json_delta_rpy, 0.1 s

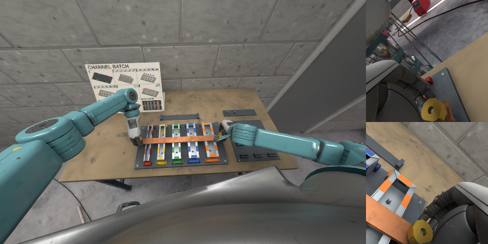R 357 -297 76, 0 0 -100, 94 -34 0, 33, tips 16 21 125, 22 68 126, 4 69 126. L 443 126 77, 1 0 -100, 100 3 1, 32, tips 15 -22 124, 22 -69 125, 4 -70 125. Base. Head -15 55. Camera 110 -19 638, 55 -15 -82, -26 -97 0

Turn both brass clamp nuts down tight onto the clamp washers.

{"right": {"position": {"x": -0.8, "y": 1.0, "z": -0.2}, "rotation": {"roll": -0.2, "pitch": 0.4, "yaw": 11.7}, "grip": 0.43}, "left": {"position": {"x": -0.7, "y": -0.6, "z": -0.3}, "rotation": {"roll": 0.2, "pitch": -0.1, "yaw": 11.4}, "grip": 0.39}}
